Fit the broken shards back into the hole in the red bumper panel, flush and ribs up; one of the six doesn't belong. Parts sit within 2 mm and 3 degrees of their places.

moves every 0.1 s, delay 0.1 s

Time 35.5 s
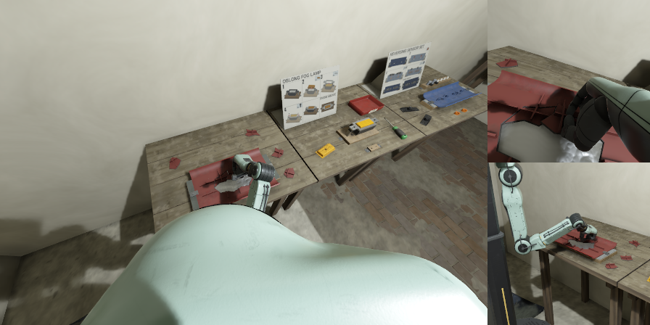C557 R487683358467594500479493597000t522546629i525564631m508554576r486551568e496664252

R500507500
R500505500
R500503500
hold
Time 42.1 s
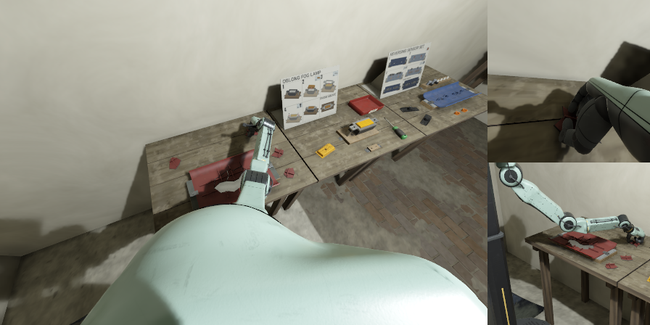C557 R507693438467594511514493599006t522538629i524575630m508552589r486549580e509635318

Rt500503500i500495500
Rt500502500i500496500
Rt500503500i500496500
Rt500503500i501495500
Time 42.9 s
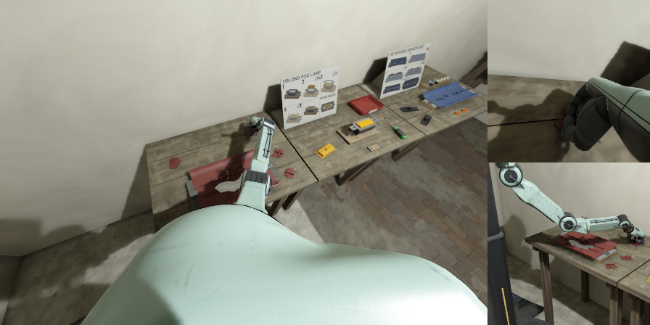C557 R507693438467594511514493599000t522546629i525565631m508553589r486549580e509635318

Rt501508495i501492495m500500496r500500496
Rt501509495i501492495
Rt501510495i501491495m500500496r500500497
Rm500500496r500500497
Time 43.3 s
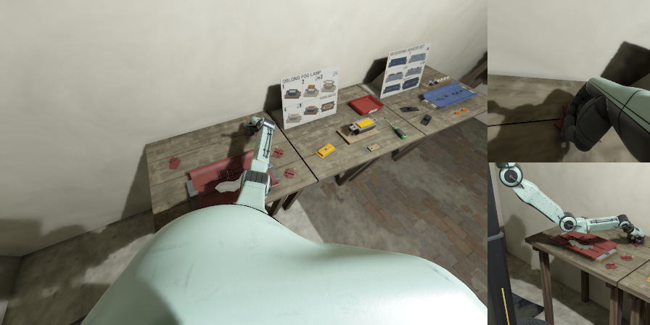C557 R507693438467594511514493599000t522546628i525564630m508553586r486549576e509635317

Rm500500496r500500497
Rm500500496r500501497
R500499500m500500496r500501497
R500495500
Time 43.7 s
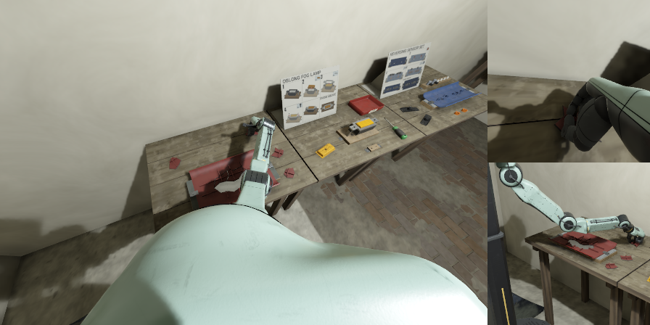C557 R507693438467594511514493599000t522546628i525564630m508553581r486549572e509635318

R499488498m500500497r500501497
R498481491500499500500
R496476482500498500500m500501498r500501498
R493478472499497500500
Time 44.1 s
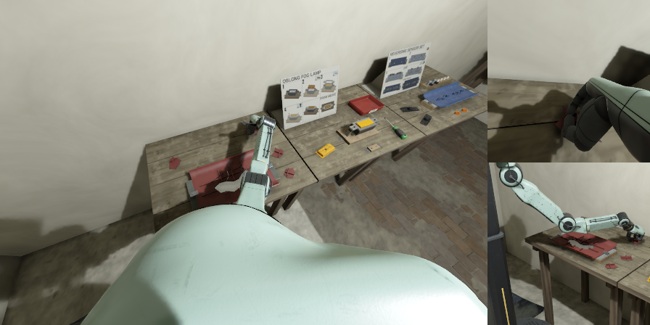C557 R506687435467594511513493599000t522546628i525564630m508553577r486551569e508639313

R491482465499496500500
R490485460499495501500
R488487454499494501500
R487490448499494501500
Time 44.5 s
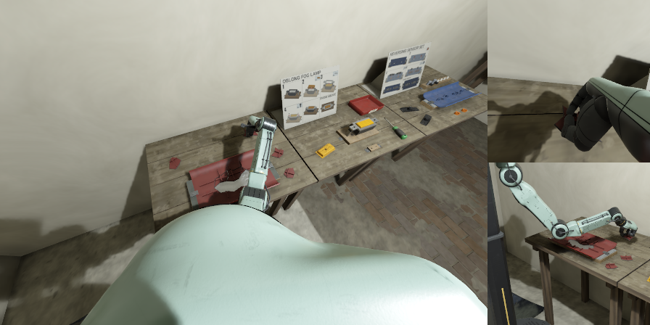C557 R503679422467594509508493599000t522546628i525564630m508554576r486551568e507647304

R487493444499494500500
R486495443499493500500
R486498443499493501500
R487500443498493501500
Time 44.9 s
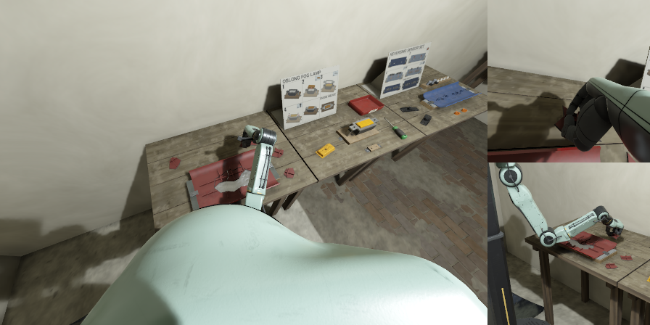C557 R497675398467594507500492600000t522546628i525564630m508554576r486551568e503656286

R486501443498493501500
R486502443499493500500
R486504443499493500500
R486506444498493501500
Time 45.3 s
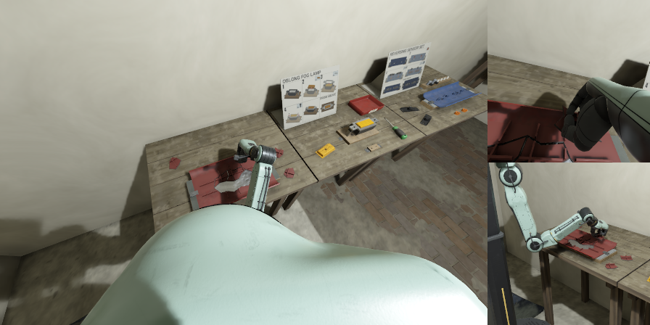C557 R491675373466594504491492599000t522546628i525564630m508554576r486551568e499662266

R487508447498493501500
R489509452499494500500
R490510461499495500500
R493511472
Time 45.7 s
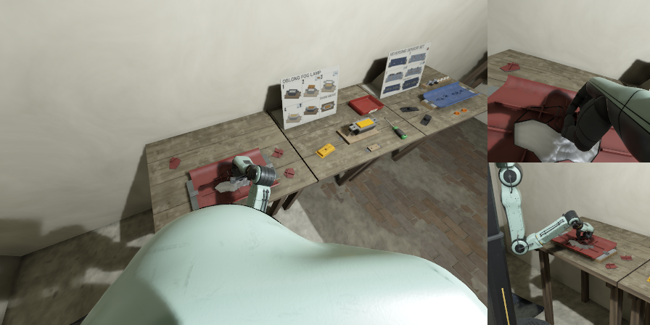C557 R486678350466594501482493598000t522546628i525564630m508554576r486551568e494664246

R496510484499498501500
R498507493
R500504498
hold
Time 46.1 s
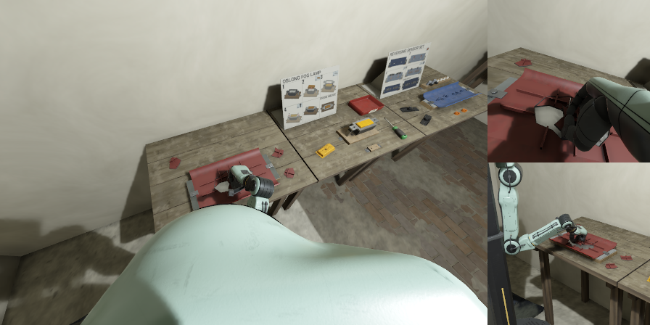C557 R484682341466594499479493597000t522546628i525564630m508554576r486551568e491663237

hold
R500505500500499500500
R501509500500498500500
R501509500
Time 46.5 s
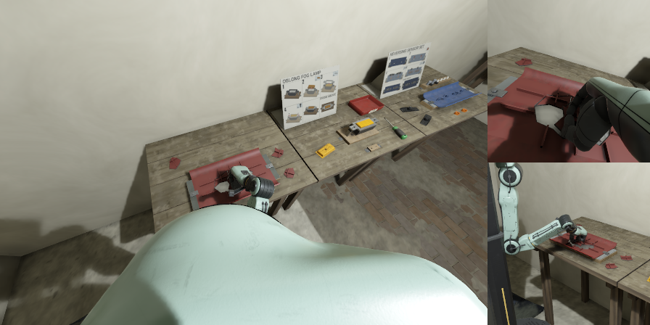C557 R484683341466594499478493597000t522546628i525564630m508554576r486551568e491663237

R500507500
R500505500
R500503500
hold
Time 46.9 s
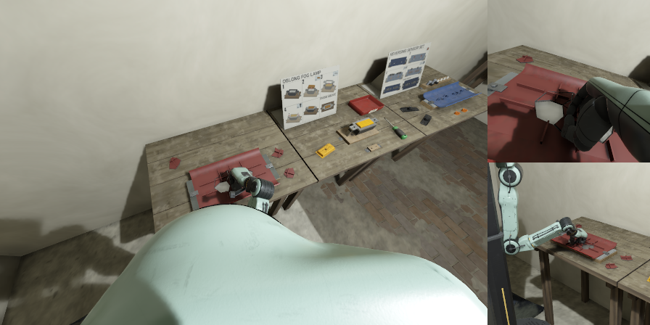C557 R484687341465594498477493597000t522546628i525564630m508554576r486551568e491663236

hold
Rt502507497i502493496
Rt501502499i501498499
Rt500499500i500501500
hold
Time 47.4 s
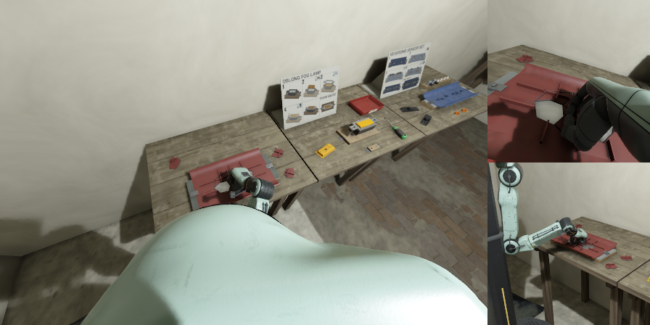C557 R484687341466594498477493597000t523546628i526564630m508554576r486551568e491663236

Rt499499500i499501500
Rt500499500i500501500
Rt500497500i500503500
Rt500492501i499509500m500499504r500499503
Rt500493500i499508500m500499508r500499506
Rt500496500i499505500m500498509r500499506
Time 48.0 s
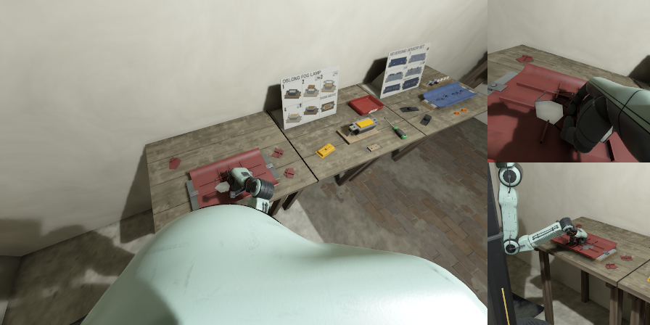C557 R484687341466594498477493597001t522542628i525570630m508553577r486551569e491663236

Rm500500507r500499506
Rm500500505r500499505
Rr500499504
Rm500500502r500499503
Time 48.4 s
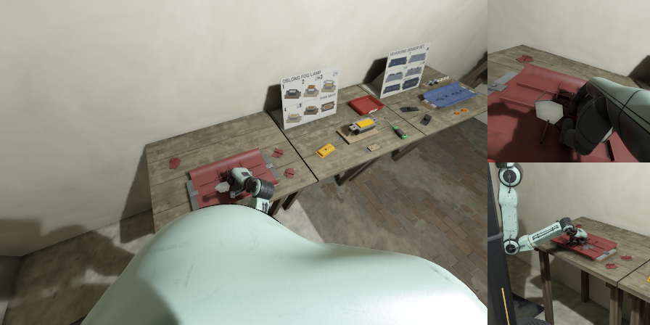C557 R484687341466594498477493597006t522538628i524575630m508552587r486549577e491663236

hold
R500499500t500500501
R500494500
R498488501500499499500
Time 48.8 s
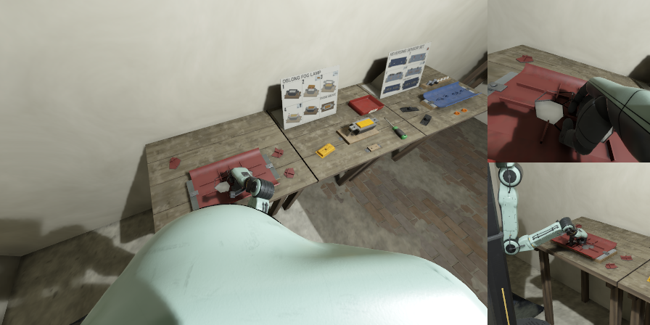C557 R484686341465594498477494597006t522538629i524575630m508552589r486548580e491663236

R490483504501494498500
R481481509502488496500
R470484514503481494500
R460489519505475492500
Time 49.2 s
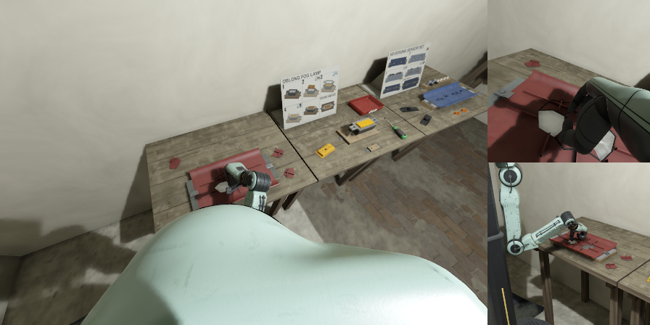C556 R478679344471596496464493593006t522538629i524575630m508552589r486548580e493664242

R456493520506473492500
R456495520507473494500
R456496520508473495500t500500499
R456498519509472495500
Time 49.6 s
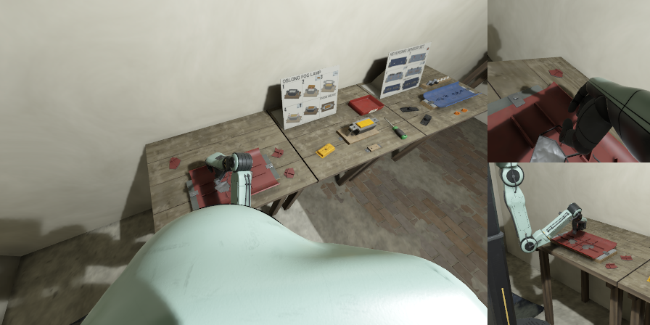C557 R459677353484599496429491570006t522538629i524575630m508552589r486548580e495663259

R456500519509472496500
R457501519510473498500
R456502519510473499500
R457503519510473499500
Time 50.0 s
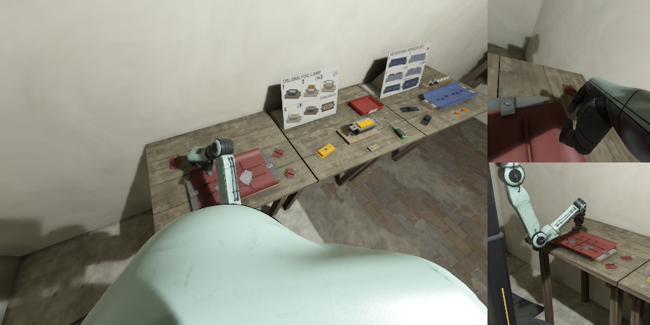C557 R440677361491599505406490533006t522538628i524575630m508552589r486548580e490660275

R457504519511472501500
R457505519511472502500
R458507518510473503500
R458508518510473504500
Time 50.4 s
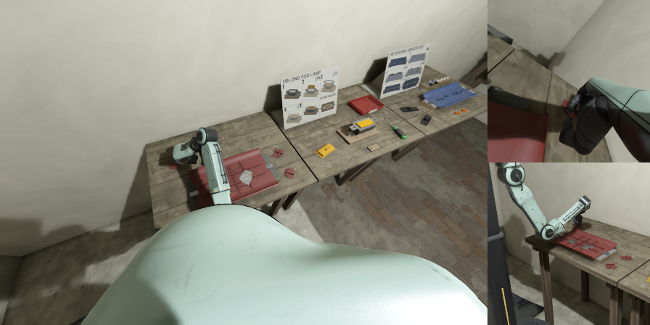C557 R421679370486598515401488490006t522538628i524575630m508552589r486548580e483654290

R461509517509475504500
R464510516508477504500
R470513513507480505500
R477514511505485504500
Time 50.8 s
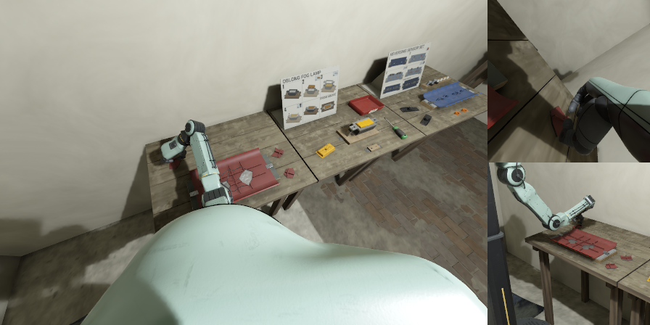C557 R403683377474595520413486453006t522538628i524575630m508552589r486548580e474645304

R487512507503491503500
R495509503502496502500
R499506500
hold
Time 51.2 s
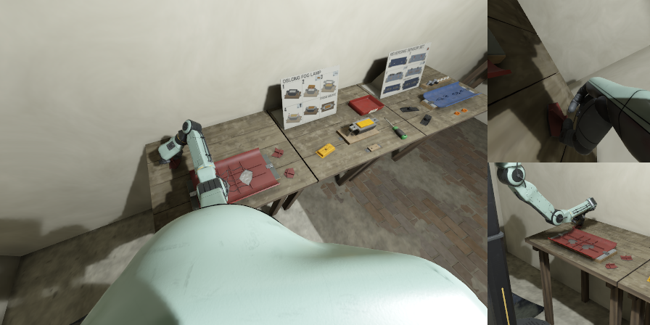C557 R398688380469593520420486442006t522538628i524575630m508552589r486548580e470639310

R500500500
hold
R500501500
R501504500
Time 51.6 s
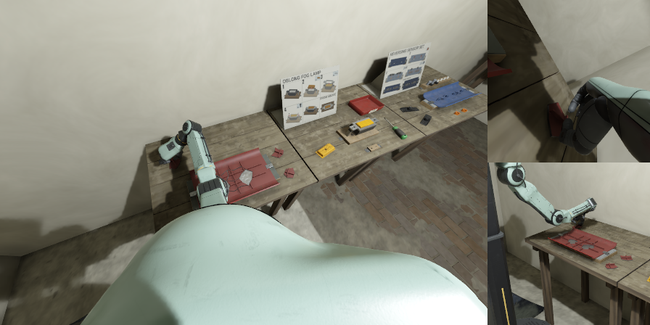C557 R398688380468593520420486442006t522538628i524575630m508552589r486548580e470639310

R501508501
R501509501
R501507501
R500505500
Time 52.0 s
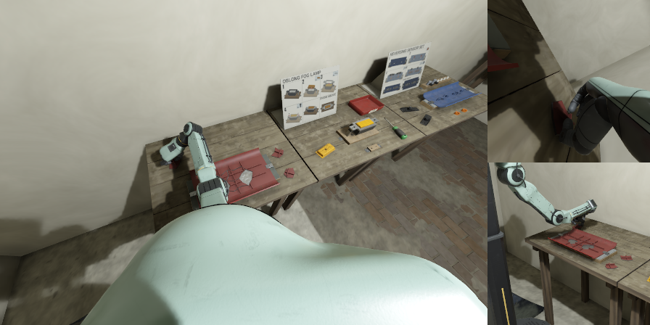C557 R398691380468593520420485442006t522538628i524575630m508552589r486548580e470639311

R500503500
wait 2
Rt500501500i500499500
Rt500504500i500495500
R500501500
